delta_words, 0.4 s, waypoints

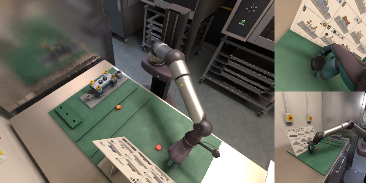R 213 786 173, 0 100 0, -77 0 -63, 49, tips 15 14 125, 24 78 126, 6 78 125, -10 40 65, -21 39 59. Base. Camera 817, 2 79 61, 100 -2 0

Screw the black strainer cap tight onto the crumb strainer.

R left 20 up 28 away 34 cw 7 close 16t501512498i499493499m500493499r500500496l501500496 B500500500
